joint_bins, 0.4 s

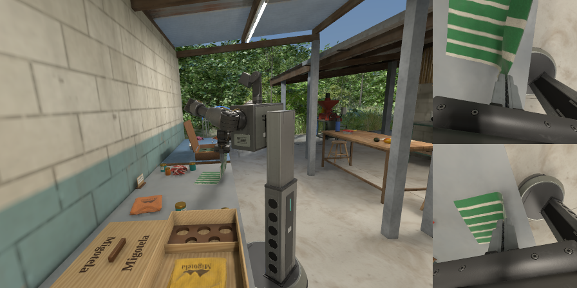R joints 102 31 -110 112 -63 8 46, 478 -169 217, -4 18 -98, -83 -56 -7, 2. L joints 106 -3 -118 141 -62 -21 171, 322 65 188, 16 -10 -98, -83 -56 -8, 2. Torso joints 819. Base. Camera -690 1132 602, 69 -70 -19, -71 -70 -5

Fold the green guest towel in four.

127 117 121 114 134 130 127 0 122 145 125 123 131 127 105 2 128 128 128 128
